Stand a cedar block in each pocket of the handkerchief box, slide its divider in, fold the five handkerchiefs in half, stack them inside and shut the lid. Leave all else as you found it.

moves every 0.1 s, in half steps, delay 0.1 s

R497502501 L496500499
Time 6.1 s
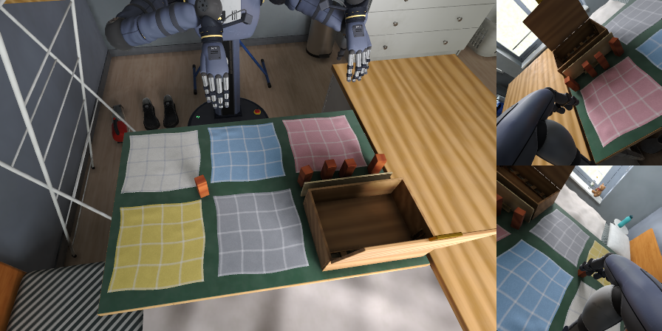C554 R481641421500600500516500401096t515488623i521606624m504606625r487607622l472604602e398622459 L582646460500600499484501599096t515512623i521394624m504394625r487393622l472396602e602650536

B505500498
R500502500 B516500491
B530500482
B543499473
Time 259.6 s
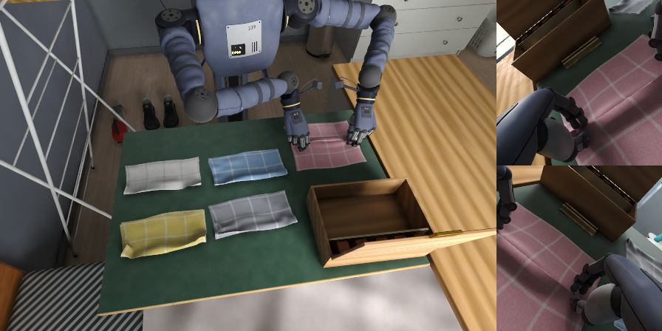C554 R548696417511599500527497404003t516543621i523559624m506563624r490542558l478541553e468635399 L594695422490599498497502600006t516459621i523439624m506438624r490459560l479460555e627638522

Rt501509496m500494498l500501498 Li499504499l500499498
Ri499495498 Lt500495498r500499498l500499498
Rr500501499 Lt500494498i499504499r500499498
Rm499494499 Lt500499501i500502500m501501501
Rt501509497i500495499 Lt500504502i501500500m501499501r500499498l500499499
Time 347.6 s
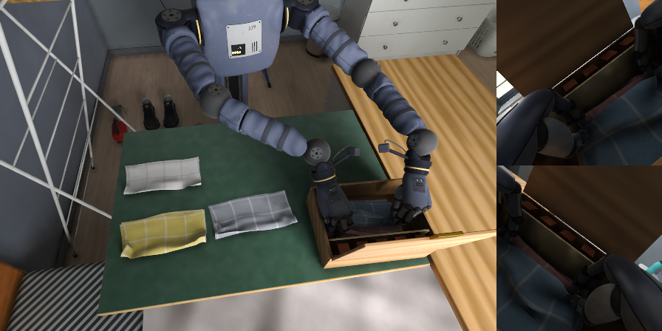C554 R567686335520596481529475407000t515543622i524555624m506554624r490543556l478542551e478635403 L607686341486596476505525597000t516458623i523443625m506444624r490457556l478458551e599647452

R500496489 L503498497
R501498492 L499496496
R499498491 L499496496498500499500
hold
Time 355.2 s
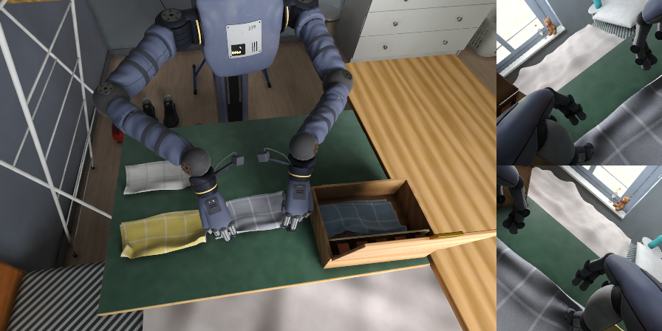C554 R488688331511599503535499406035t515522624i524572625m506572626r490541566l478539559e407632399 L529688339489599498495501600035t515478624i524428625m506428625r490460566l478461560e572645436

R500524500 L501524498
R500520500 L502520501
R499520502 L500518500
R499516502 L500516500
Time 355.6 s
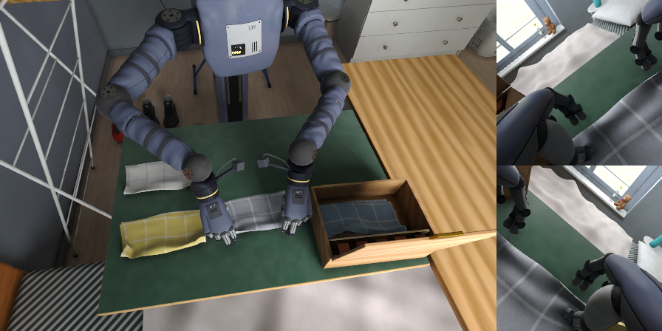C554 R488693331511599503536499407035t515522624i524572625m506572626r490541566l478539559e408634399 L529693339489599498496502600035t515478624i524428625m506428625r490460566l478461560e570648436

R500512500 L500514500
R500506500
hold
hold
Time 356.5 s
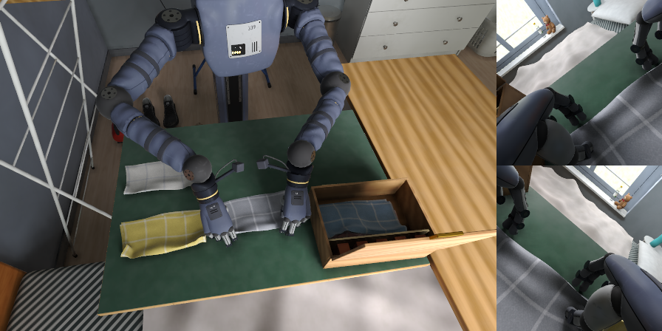C554 R488695332511599503536499407029t515526624i523569625m506569625r490541565l479539559e408636400 L529695340489599498495502600029t515474624i524430625m506430625r490460565l478461559e571649437

R497500508498500499500t501515496i499492498m500492498r500500497l501500497 L500500506t500500501i500503500m500502501r500500501l500500501
R497500508t499495502i501499501m500500502r500500503l500500503 L499500508497500501500t500499500i500503499m500501500
R497498508496500499500t499495502i501500501m500501501r500500503l500500503 L499500510496500501500t501493499i500504500m500503500r500500498l500500499
R497498508496500499500t500502500i500497500m500498500r500500501l500500501 L501500509496500501500t500497500i500504500m500505500r500500501l501500500
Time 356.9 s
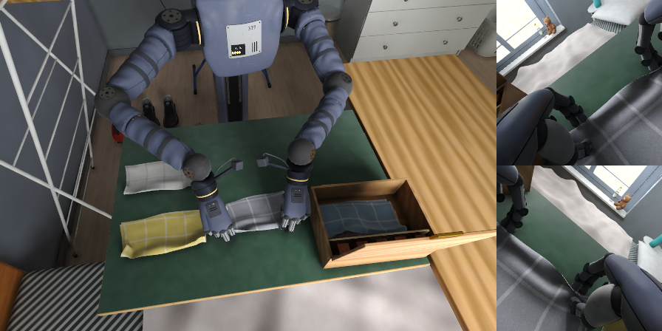C554 R487695333511599502536498407012t516536622i523563625m506563624r490540564l479539558e407636400 L529695342488599497495503600026t515473624i524433625m506432625r490460566l478461560e573649438

R497498508494500498500t502516495i499491497m500492497r500500497l500500497 L500498506494500500500r500500501
R497500508494500498500l501500497 L499498508494500500500t499499501i500503500m500504500l500500501
R497500508494500498500t501511496i499494498m499494498r500500497l501501497 L499500508494500500500t500498500i500501500m500501500
R497498508495500496500t501506498r500500497l501501498 L501500509t501490497i499505499m500505498r500500497l500500498
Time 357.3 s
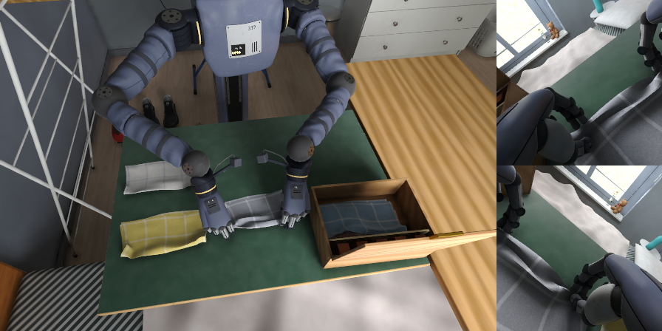C554 R487695335513599498535493407000t516543621i523558623m506558623r490540562l479539556e404636401 L529695343488599492495507600018t515469624i524437625m506437625r490460566l479461560e576651439

Rt500505498l500500498 L501500504498500499500t500498500i500501500m500501500r500500499l501500500
Rt500504499i500496499m500497499r500500497l500500498 Lt500493498i500503499m500504499r500500498l500500499
Rt500502500i500497500m500498500l500500498 Lt499503501i500499501m500499501r500500501l500500501
Rt500499501i500498500m501499500r500501497l500501498 Lt500494498i500503499m500504499r500500499l500500499
Rt500498501i500499500 L499500502t501489496i499506498m499506497r500500497l501500497
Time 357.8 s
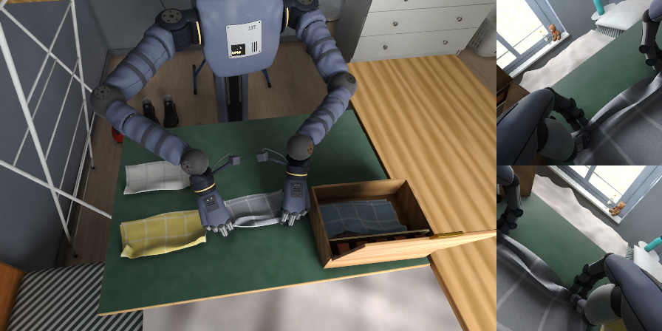C554 R486695335514599496535491407000t516543621i523558624m506558623r490540559l479540553e402637402 L529695344489599491495509600008t515463623i523439625m506439624r490460565l479461559e577651440

Ri500499500m500499500l500501499 Li499507498
Rt500498501m500500501r499502499l500501500 Lt501494498i500504499m500503499r500500497
Rt500497501i500501500m500501501r499501501 Lt500499500i500502500m500501500r500500497l501499498
Rt499496502i500501501r500500502l500500502 Lt500501501i500501500m500500501l500499498
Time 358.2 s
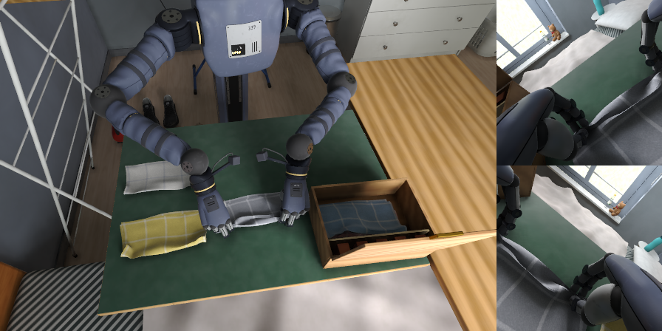C554 R486695335514599496535491407002t516540622i523557624m506558624r490542557l478541552e403637402 L529695344489599491495509600000t516457621i523443624m506442623r490460562l479461556e577651440

Rt499493502i501503501m500503501r500498506l501498505 Lt500503501i500500501r500500497l500500498
Rt499494501i501503501m500503501r500499505l500498504 Lt499504502i500499501m500500501r500499498l500500498
Rl500499503 Lt499504502l500499499
Rt500497500r500500502l500500502 Lr499498501l500499501
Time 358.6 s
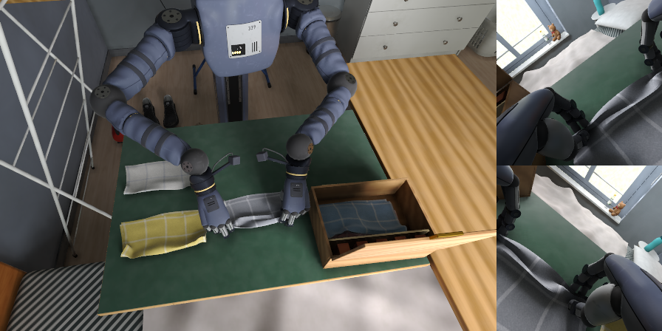C554 R486695335514599496535491407011t515534624i524560625m506560625r490541562l478539556e403637402 L529695344489599491495509600004t516461623i523442625m506442624r490460559l479460553e578652440

Rt500497500r500500502 Lr499499502l500500502
Rt500499501i500499500m500499500r500499503l501500503 Lt500501500r500500503l500501503
Rt500504501i500495500m500495500 Lt501495498i500503499m500502499r500501503
Lt501489496i499506498m500506498r500500501l501500500
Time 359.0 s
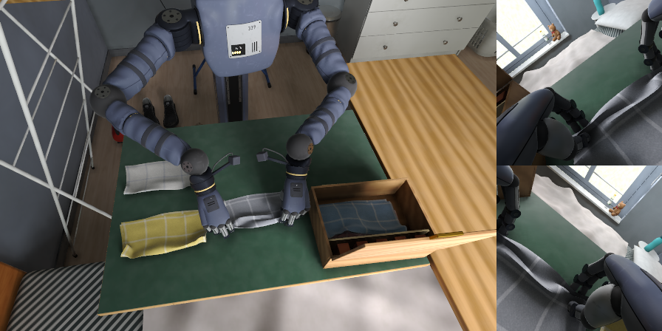C554 R486695335514599496535491407013t515533624i524560625m506560625r490540565l479539559e403637402 L529695344489599491495509600006t515463624i523442625m506442625r490459561l478460555e578652440

Rt500506500i500494500m500495500 Lt502483494i499509497m500508497r500499498l501499498
Rt500507500i500494500m500495500 Lm500507497r500500497
R500502500t500507500i500494500m500495500 Lr500499497l500500498
Rt500507499i500493499m500494499 Lt501486494r500499497l500500498
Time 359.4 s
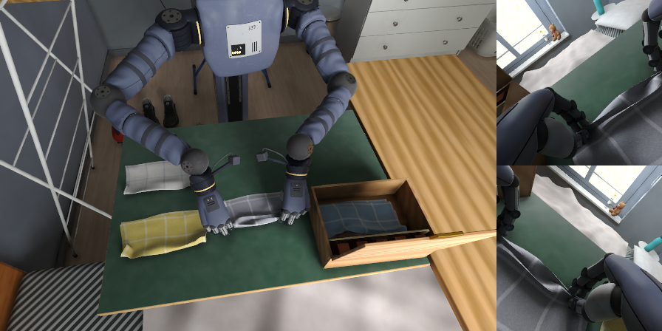C554 R486695335514599496535491407002t515538625i524554626m506555626r490540566l479539560e403636402 L529695344489599491495509600000t516458623i524444625m506444624r490459560l479459554e578652440

Rt500507499i499493498m500493499 Li498508497m499507497
Rt500507498i499496499m500496498 Lr500499498l500499498
Rt501515495i497493497m499493496r500501499l500500499
Rt502523491i496489496m498489494r500500497l500500497
Rt502527490i496487495m498487494l501500497 Lr499499499
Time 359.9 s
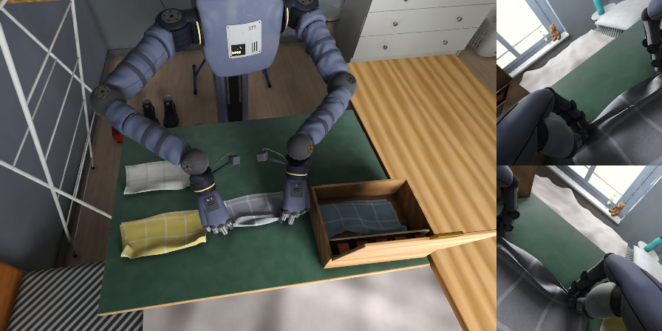C554 R486694335515599496535491407000t515538626i525552626m507554626r490540565l479539559e403636402 L529695344489599491495509600000t515458623i523444625m506445624r490458557l478459551e578652440

Rr500500497
Ri496487495r500500497l501501498
Rm500488493l500500498
Rr500500497l500500498
Rm500487493r500501497l500500498
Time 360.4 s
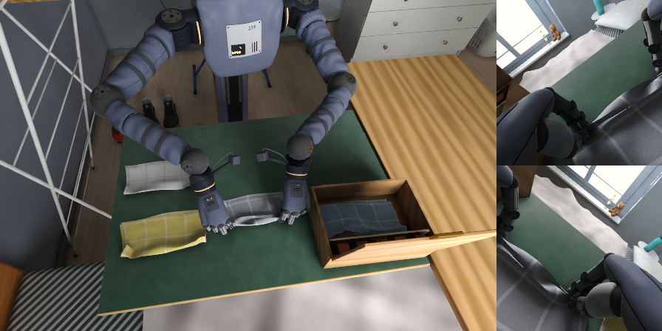C554 R486694335515599496535491407000t515539626i525551626m505554627r490540561l479540555e403636402 L529695344489599491495509600000t515458623i523444625m506445624r489457556l478458551e578652440

Rl500501498
R499500502r500501498l500501498 L500496500
R499492502501500503500r500501498l500501498 L500488500
R502482501 L500478500
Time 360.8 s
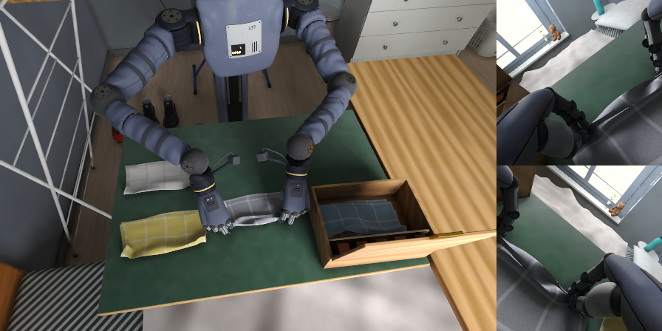C554 R486694335515599496535491407000t516539626i525551626m508554627r490541558l478541553e402636402 L529694344489599491495509600000t515458623i523444625m506445624r489457556l478458551e578651440

R502470501 L500472500
R501464503r499501499l500501499 L501466503
R501458503 L501460504
R501450504r500501499 L501450504
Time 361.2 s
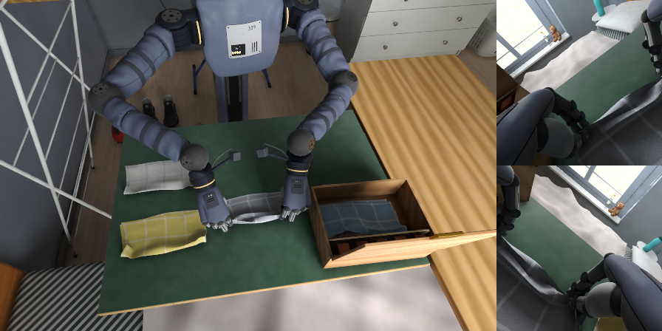C554 R486689336513599496535492407000t516539626i525551626m508554627r490542557l478541551e402634402 L529689344489599491495509600000t515458623i523444625m506445624r489457556l478458551e578649440

R500442506r500501499 L500444506
R499436508 L499436508e511468498
R500432511 L499432510500502500500e512462496
R500428511 L499430510
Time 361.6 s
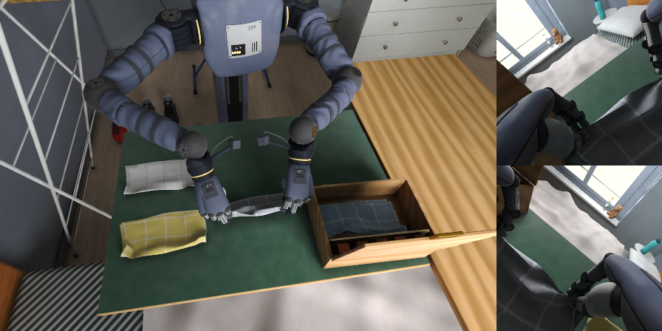C554 R486678337514599496535492407000t516539626i525551626m508554627r490543556l478542551e401630402 L529677345489599491495509600000t515458623i523444625m506445624r489457556l478458551e580644439

R502428511500502500500e497464501 L499428508e503480499
R501430509 L500430506e503464497
R502434507 L500434506500502500500
R509436505 L507434505
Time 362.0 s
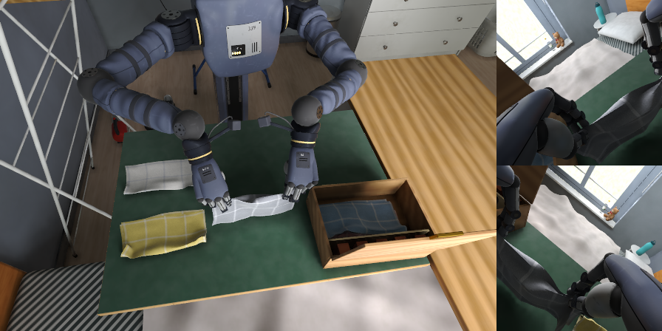C554 R487663339514599496534492406000t516539626i525551626m508554627r490543556l478542551e400622403 L528663347488599491496509600000t515458623i523444625m506445624r489457556l478458551e581637438

R519438507500502500500 L518438504501502503500
R535436508 L535436504
R552436508501502498500 L552438508500502500500
R564444510 L562444509
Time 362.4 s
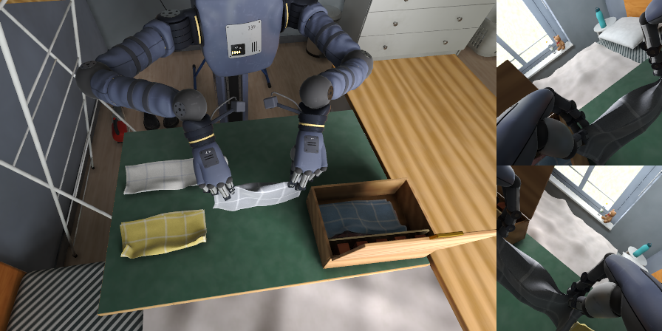C554 R490649340514599496533491406000t516539626i525551626m508554627r490543556l478542551e404617401 L532649348487599491497508600000t515458623i523444625m506445624r489457556l478458551e583630438

R568460511 L564458510500502500500
R566474511500502500500 L562474509
R562488509 L563490507499502502500
R564496510 L565496508500502500500e536498523
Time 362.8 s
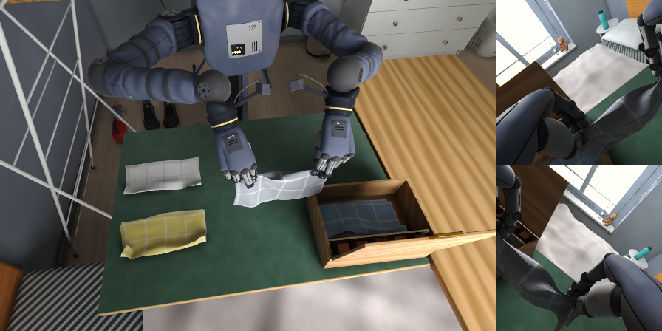C554 R504640343514599496533492406000t516539626i525551626m508554627r490543556l478542551e415612397 L545639350487599491499509600000t515458623i523444625m506445624r489457556l478458551e590626442

R569500509500502500500 L567500509500502500500
R573500511 L571498508500502500500
R575498510 L576498508
R575500510 L576498508500502500500
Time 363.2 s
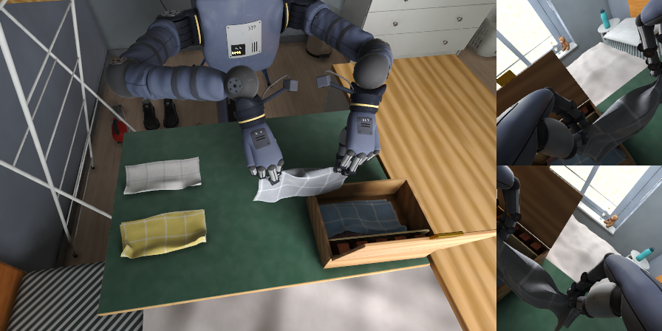C554 R519639345514599496531492405000t516539626i525551626m508554627r490543556l478542551e428610395 L559639352487599491500509600000t515458623i523444625m506445624r489457556l478458551e597627447

R577500510 L576500508500504500500
R576500512500502500500 L578500508
R577498510 L578498508
R573498509 L574498507500502500500
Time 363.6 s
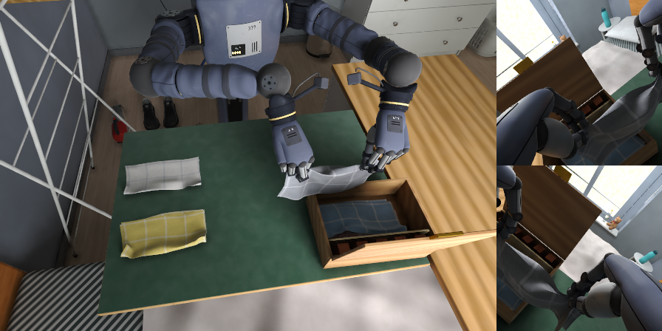C554 R535639347514599496531492405000t516539626i525551626m508554627r490543556l478542551e443609394 L576639354487599491502509600000t515458623i523444625m506445624r489457556l478458551e603627452

R571498510 L572498506
R567500509 L568498505500502500500e514490514
R563500507498502499500 L564498506
R559498508 L557498505500502500500
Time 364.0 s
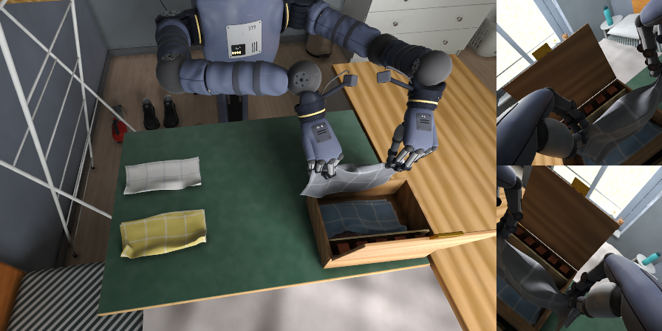C554 R550639349514599497531492405000t516539626i525551626m508554627r490543556l478542551e459608397 L591639355486599492503509600000t515458623i523444625m506445624r489457556l478458551e606627455

R552498508 L551500505
R544500507 L545500503
R537500504 L537500503501502498500
R525498502 L525498502
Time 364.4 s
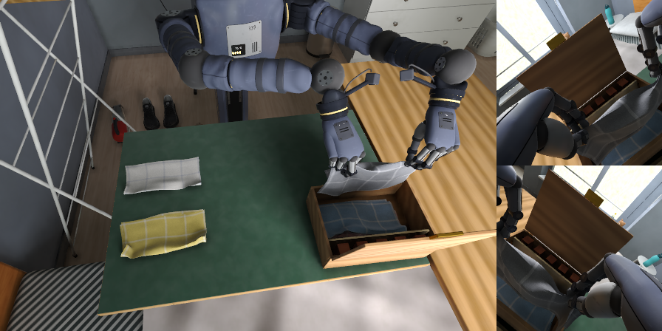C554 R562639351514599496530492405000t516539626i525551626m508554627r490543556l478542551e471607401 L603638356486599492504509600000t515458623i523444625m506445624r489457556l478458551e607625456

R510498501 L510498501
hold
hold
hold
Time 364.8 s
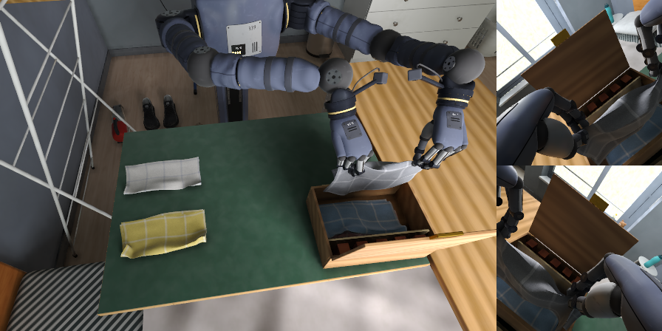C554 R565639351514599496530492405000t516539626i525551626m508554627r490543556l478542551e475607403 L606638357487599492505509599000t515458623i523444625m506445624r489457556l478458551e607625456

hold
hold
R500506494 L501506496
R502514488 L501512490
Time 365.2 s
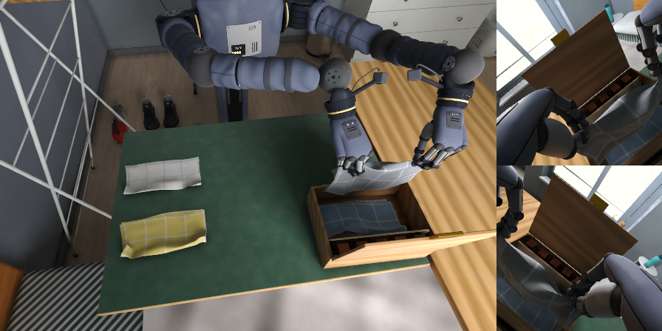C554 R565639351514599496530491405000t516539626i525551626m508554627r490543556l478542551e475607403 L606638357487599492505509599000t515458623i523444625m506445624r489457556l478458551e607625456

R503520484 L502520484
R502524482 L503524480
R502526484 L502524482
R501526485 L501524485
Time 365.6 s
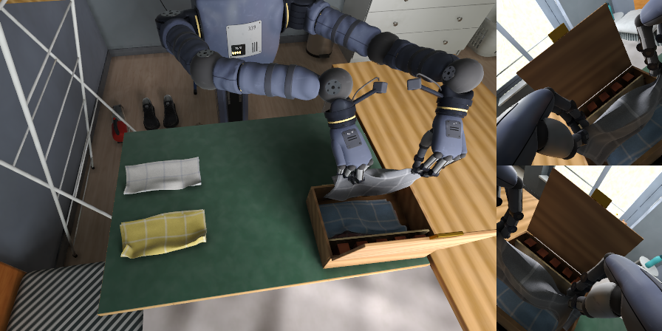C554 R566644348514599496530492405000t516539626i525551626m508554627r490543556l478542551e476610403 L607643353487599492505508600000t515458623i523444625m506445624r489457556l478458551e605625454

R501526492 L499528491
R500530494 L500532494
R499534496 L501532496
R499532496 L499532496
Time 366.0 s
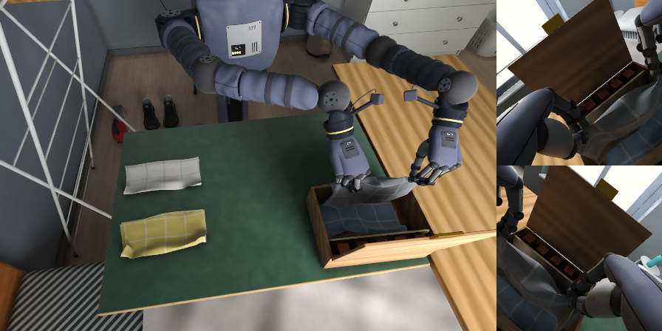C554 R566650346514599496530492405000t516539626i525551626m508554627r490543556l478542551e477613403 L607649351487599492505508600000t515458623i523444625m506445624r489457556l478458551e604628453

R499530497 L499530497
R500526500 L500524500
R500518506 L500518506
R498512516502500501500 L498514516
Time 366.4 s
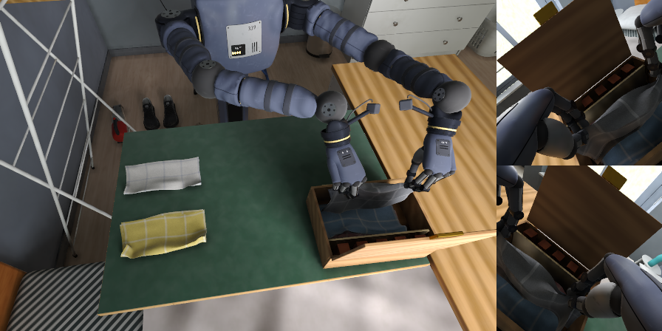C554 R566656345514599496530492405000t516539626i525551626m508554627r490543556l478542551e477616402 L607655351487599492505508600000t515458623i523444625m506445624r489457556l478458551e604631453

R496510528 L496510528
R494508534502500501500 L496508535502500501500e528512533
R494506534 L494506534e527508533
R496506530502500501500 L494508530502500501500
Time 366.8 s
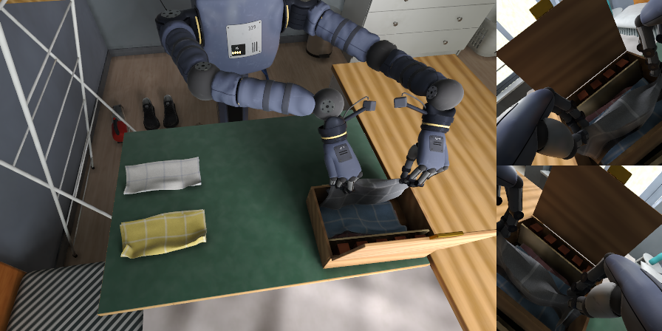C554 R565658351514599497530493405000t516539626i525551626m508554627r490543556l478542551e474617400 L606657357487599493505508600000t515458623i523444625m506445624r489457556l478458551e608635459

R496508522 L496510522
R497508514 L499508515
R499510510 L499508510
R499510508 L498508506
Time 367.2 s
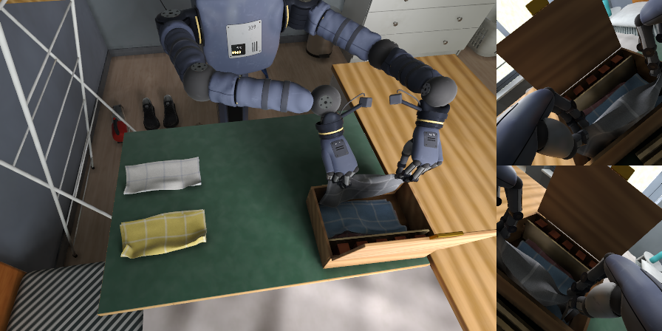C554 R564660356514599497530493405000t516539626i525551626m508554627r490543556l478542551e471617399 L606659361487599493505507600000t515458623i523444625m506445624r489457556l478458551e612637464

R500512500 L500512500
R500516494 L500516494
R501520492 L501520492
R501520492 L499520491
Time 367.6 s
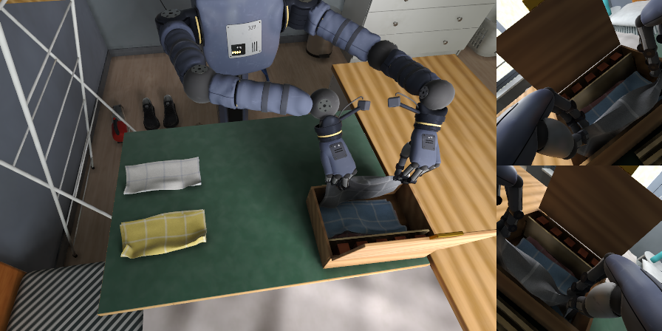C554 R564663355513599497530493405000t516539626i525551626m508554627r490543556l478542551e471618399 L606662361486599493505507600000t515458623i523444625m506445624r489457556l478458551e612638464

R500520494 L499520496
R501520498 L501520498
R499520502 L500520500
R499516502 L500518500
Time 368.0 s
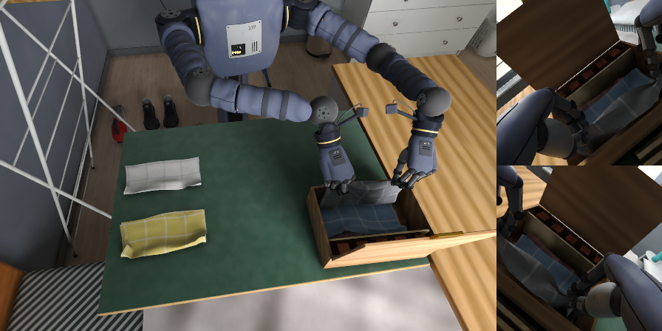C554 R565667354513599497530493405000t516539626i525551626m508554627r490543556l478542551e472620399 L606667360486599493505507600000t515458623i523444625m506445624r489457556l478458551e611640464

R498510499
hold
hold
hold
hold
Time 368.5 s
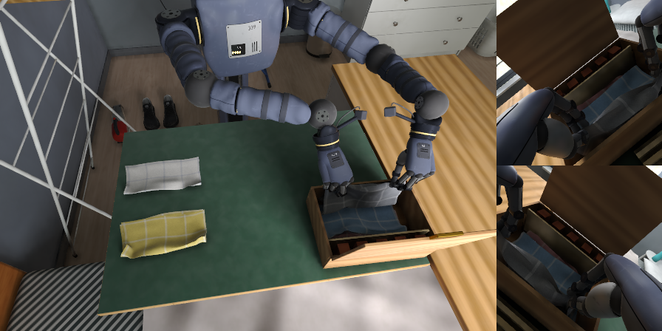C554 R564669354513599497530493405000t516539626i525551626m508554627r490543556l478542551e471621399 L606668360486599493505507600000t515458623i523444625m506445624r489457556l478458551e611641464

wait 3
R501504498498500499500 L501504498
R501508496496500499500 L501510496498500499500
R500512494496500499500 L500514494496500501500
R501514492496500499500 L501514492494500500500
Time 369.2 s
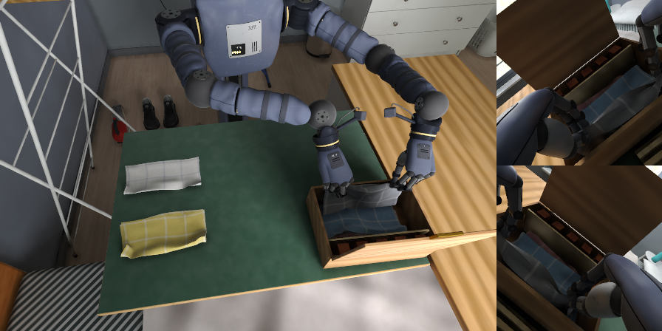C554 R565670354514599496530492405000t516539626i525551626m508554627r490543556l478542551e471622399 L606669359487599493505508600000t515458623i523444625m506445624r489457556l478458551e611642464

R500516487496500499500 L500516487494500500500
R501518485494500498500 L501518485496500501500
R500518481 L500518481496500501500
R501518479496500499500 L501518479496500501500
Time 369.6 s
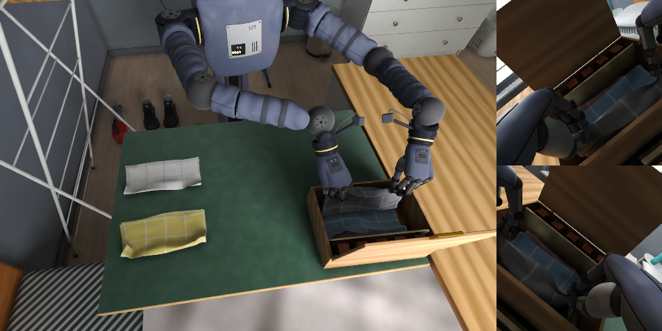C554 R565673351515599493530489405000t516539626i525551626m508554627r490543556l478542551e471624399 L606673357486598489505512599000t515458623i523444625m506445624r489457556l478458551e610644463

R502520477494500498500 L502518477496500501500
R502520477494500498500 L502520477494500500500
R502520477494500498500 L502520477494500500500
R502520477492500497500 L502522477494500500500
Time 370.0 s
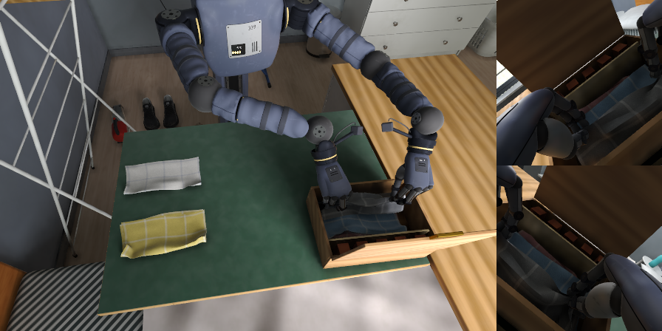C554 R565677346516598490530485406000t516539626i525551626m508554627r490543556l478542551e473627400 L607677352486598485505515599000t515458623i523444625m506445624r489457556l478458551e607645460

R503522480492500497500 L502520477492500499500
R503520480492500497500 L501520479492500499500
R502518482494500498500 L502518482494500500500
R502516484494500498500 L502516484494498500500
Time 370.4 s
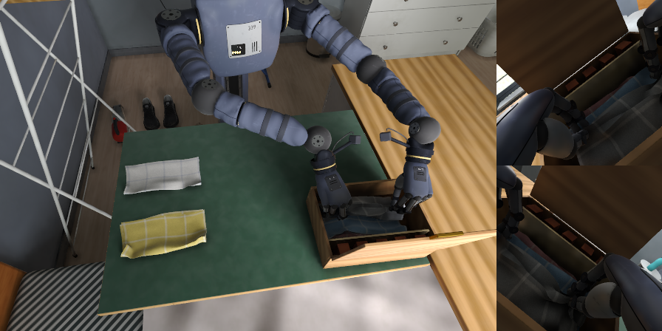C554 R566682342518597485529480407000t516539626i525551626m508554627r490543556l478542551e475630401 L607681347486597480505520598000t515458623i523444625m506445624r489457556l478458551e604647457

R501512485494500498500 L501512485494498500500
R501508490 L501508490496500501500
R502504494 L499504496
hold
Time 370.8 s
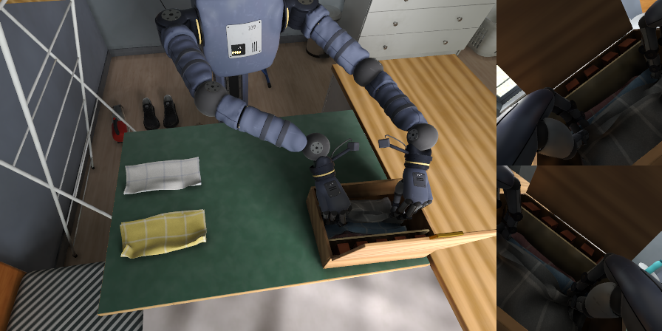C554 R566685338519596482529477407000t516539626i525551626m508554627r490543556l478542551e476632401 L608684343486596477505524597000t515458623i523444625m506445624r489457556l478458551e601649455

hold
hold
R499500496498500499500 L499500496
R500500487 L501500492
R502502484498500499500 L500500487497500501500
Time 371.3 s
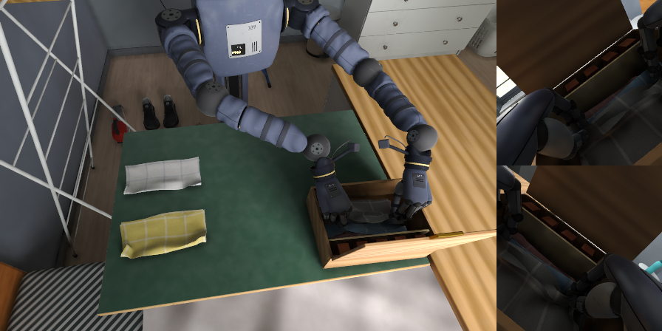C554 R567685338519596481529476407000t516539626i525551626m508554627r490543556l478542551e476632402 L607684343486596476505524597000t515458623i523444625m506445624r489457556l478458551e601649455

R502502482 L503502486
R502502484498500499500 L502502488498500499500
R503500486 L501498490
R501500492
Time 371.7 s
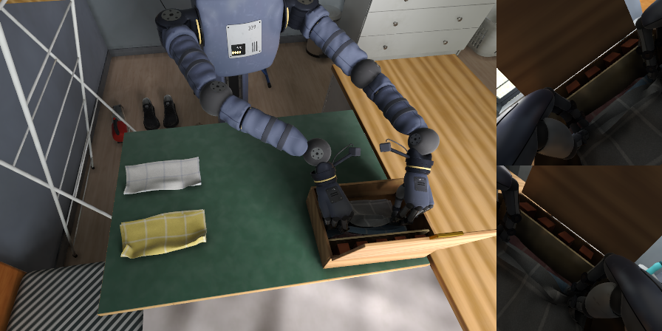C554 R567685334520596480529475408000t516539626i525551626m508554627r490543556l478542551e479633403 L608685340486596475505526597000t515458623i523444625m506445624r489457556l478458551e598647452

hold
hold
hold
R499500502t501518493i497494497m498492495r500499502l500499501 L499502502t501492497i499505498m500503498r500501502l500500501
R499500504t500503497i499506500m498502497r500499504l501498505 Lt500503500i500498500m501497500r500501503l501503503
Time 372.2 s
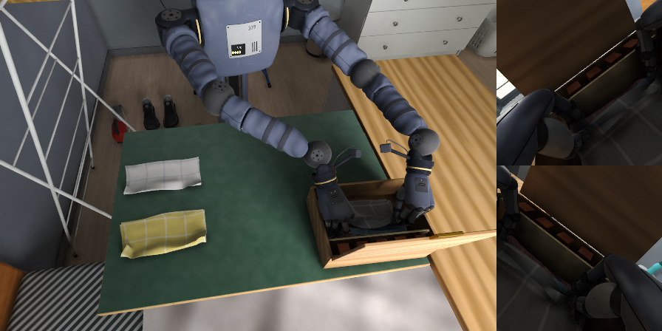C554 R567685333520596480529475408000t516539626i525551626m508554627r490543556l478542551e480634404 L608685340486596475505526597000t515458623i523444625m506445624r489457556l478458551e597647451

R498500506t500492498i500512500m499509498r500498508l501497506 L501500503t500511502i501493501m501492501r500502508l501502507
R498500506t500491498i500513499m499510499r500499505l501498506 L499500504t499513502i501492501m500492501
R499500504t500489500i500511499m500509501 L499500504t499510502m500494501r500501505
R499500504t500495501i499504500m500503501r500500502 Li500498500r500501503l500500502
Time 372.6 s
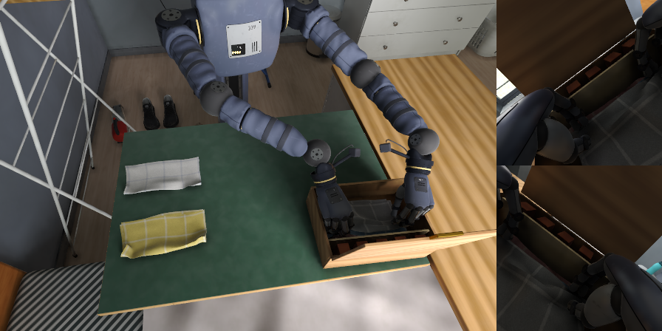C554 R567686334520596480529475408015t515532624i524562625m506562625r490541562l479539557e479633403 L608685340486596475505526597017t515468624i524437625m506437625r490459564l479461558e598647452

R499498504i500502500m500501500r500500502l500500502 L501498503i500499500m500499500r500500502
R499490502r500500502 L499490502m500499500r500500501
R499480502r500500502 L499480502
R499470502502500501500 L499468502502500501500
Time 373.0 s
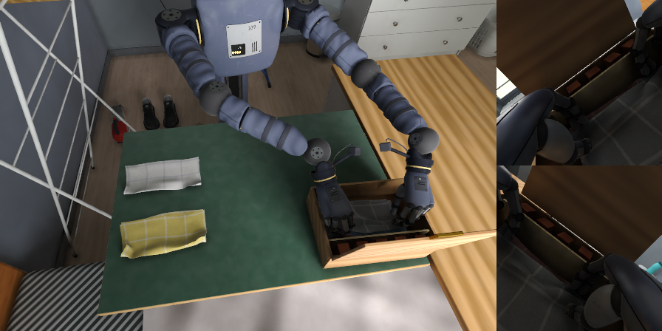C554 R567684335520596480529475408021t515529625i524565625m506564625r490541565l478539559e478633403 L608684341486596475505526597021t515471625i524436625m506436625r490459566l478461559e599648452

R499462502504500501500t500496499i500503500m500504500 L499462502t500503500i500497500m500497500
R501458504504500501500t500491499i500508500m500509500 L499460504504500499500t500509500i500491500m500491500
R499460510504500501500 L499460508504500499500m500492500
R497460516506500502500 L499460515504500499500e519478507
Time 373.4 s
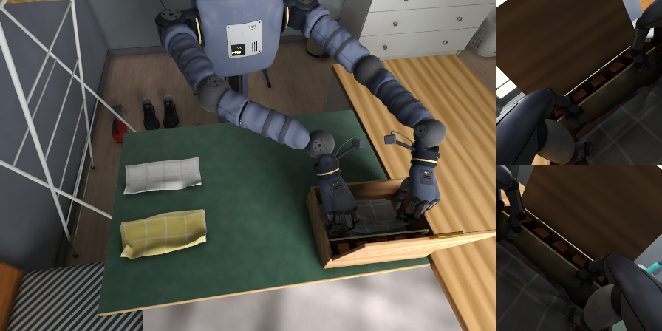C554 R567677335519597482529477407031t515524624i524570625m506570625r490541566l478539560e478629402 L608676341486596477505523597031t514476625i524430626m506430625r490459566l478461559e600644452

R496460518506500502500 L498458518506500500500
R495460520506500502500 L498458518506500500500
R495462520506500502500 L498462518504500499500
R496468518 L498470516504500499500
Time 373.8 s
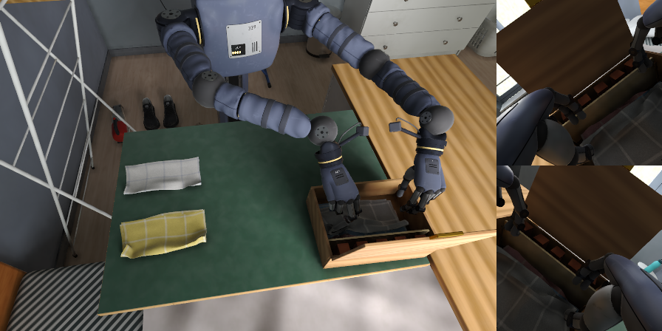C554 R566668339517597486529481406038t515520624i524573625m506573625r490541566l478539560e476624401 L607667345486597481505520598038t514480625i524427626m506427625r490459566l478461559e603640454

R497476514504500501500 L500478513504500499500
R497488508 L500486506
hold
R500500500
